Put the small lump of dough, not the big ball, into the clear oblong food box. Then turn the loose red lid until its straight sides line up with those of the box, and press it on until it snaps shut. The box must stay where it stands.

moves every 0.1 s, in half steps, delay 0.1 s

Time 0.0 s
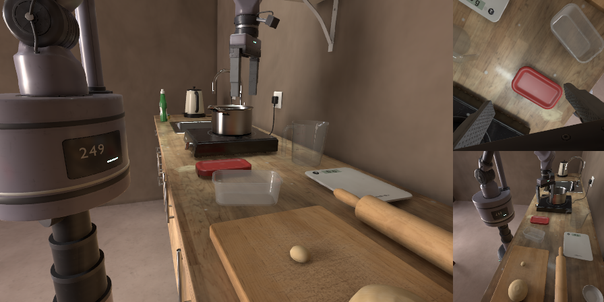C515 R516508429500600500453500412110e449399415

hold
R502504488
R505512470500500500494
R507520447
R508526426500500500496
R511530412
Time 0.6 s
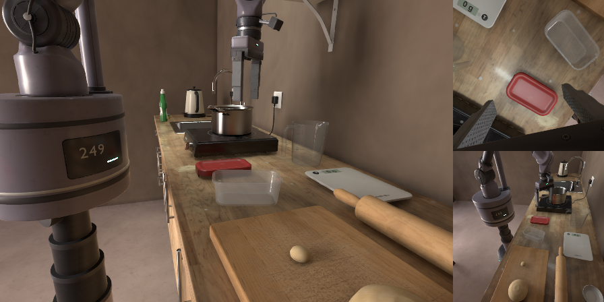C515 R518512418500600500453500412100e451400411

R512534404498500499496
R513536402
R513534402498500499496
R513534402
R511536402498500499496
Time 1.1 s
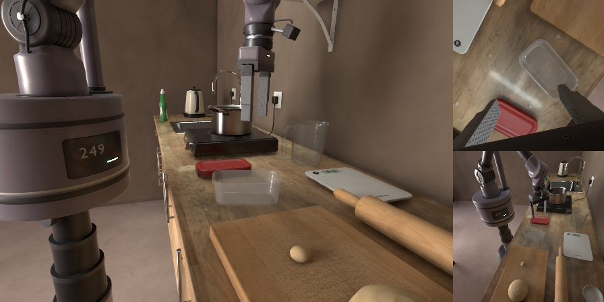C515 R521520394500600501454500411092e456404401

R514536400
R514536400498500499496
R514536400
R513534402498500499495
R513534402
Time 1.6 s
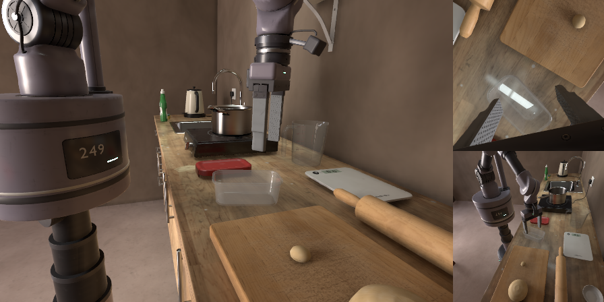C515 R524531365499600501454500411079e464416384

R514536400497498497496
R514536400
R513534402498500499497
R512534404
R513534409
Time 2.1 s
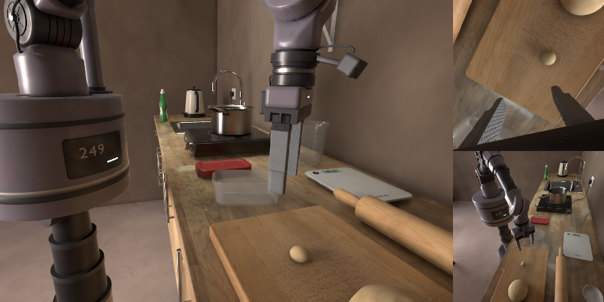C515 R528541338499600501454501411072e468432369

R511528425
R508520445
R506512468
R503504486497500497497
hold
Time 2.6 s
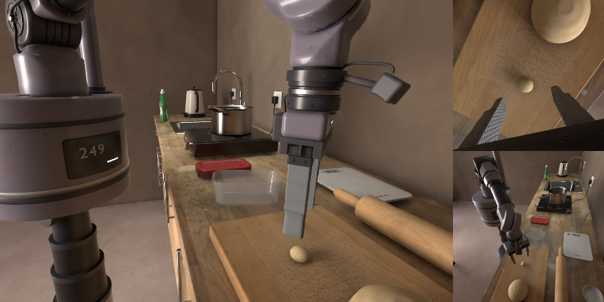C515 R529546325499600501454500411072e469442362

hold
R502500501500500500500
hold
hold
R500502500500500500492
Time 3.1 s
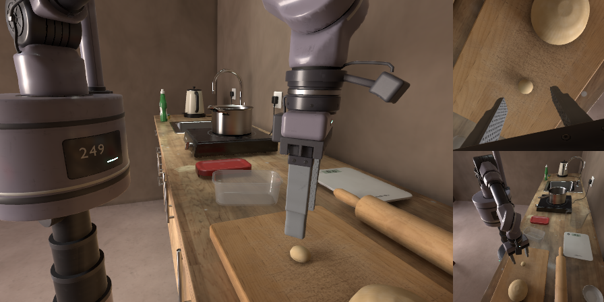C515 R530545325500600500454500411069e468442362

R504516501
R507534503500500500489
R507552503
R506560502
R504554501
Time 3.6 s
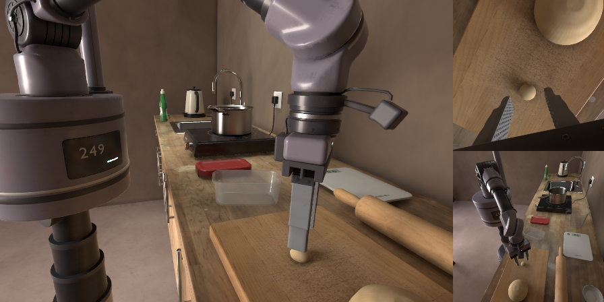C515 R531554326500600500454500411050e470448362

R502540501
R502520501
R500506500500500500497
hold
hold
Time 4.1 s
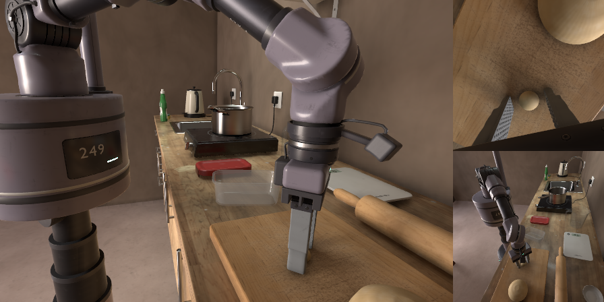C515 R531561326500600500454500411050e471455361

hold
R500500500
hold
hold
R500500500500500500472
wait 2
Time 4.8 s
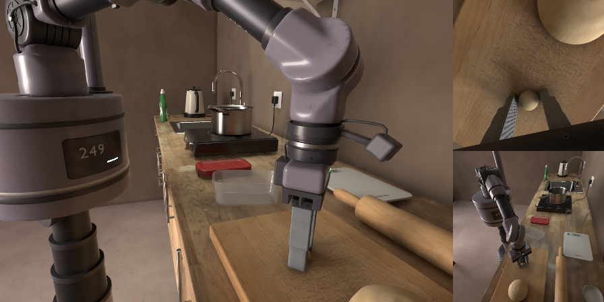C515 R531561326500600500454500411020e471454361

hold
R499490504
R498470512
R493448525500498500500
R488428543500496500500
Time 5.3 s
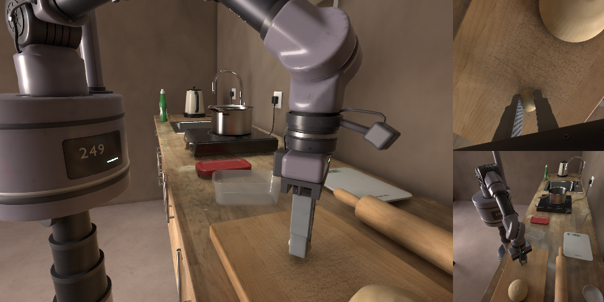C515 R531555329500600500455500411020e471447363

R483428564500494500500
R477442583501492503500
R474464597501490503500
R472482605501490503500
R470492608501490503500
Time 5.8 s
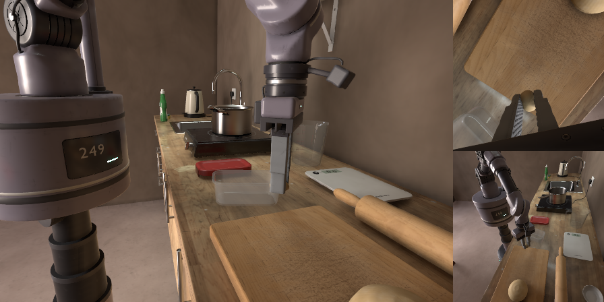C515 R525542351501600499462499408020e467424376

R470496610501490503500
R471498607502490501500
R472496603504490501500
R476496587503492503500
R483498564501494503500
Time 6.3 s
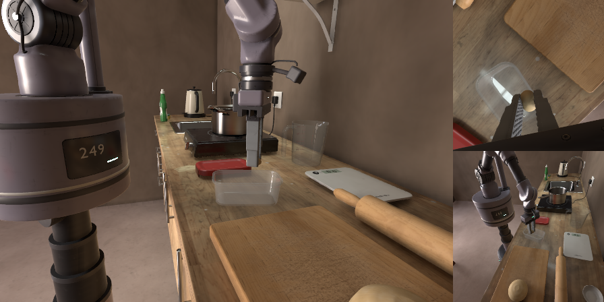C515 R517541379501600499470499405020e464414391

R489500541502496501500
hold
R499500504
hold
hold
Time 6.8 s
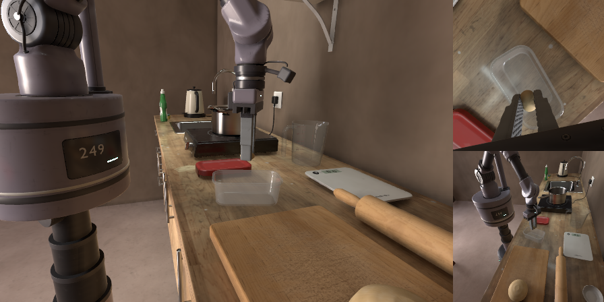C515 R516541384500600500472500404020e464413393

R500518500
R500536500
R502556501
R502572501
R499576502
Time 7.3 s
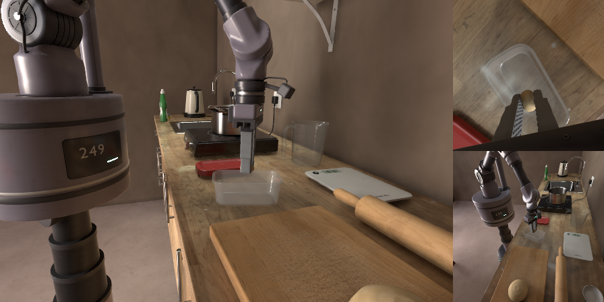C515 R516553384500600500472500404019e469420392

R499570502
R500554500
R500536500501500498512
R500518500
hold
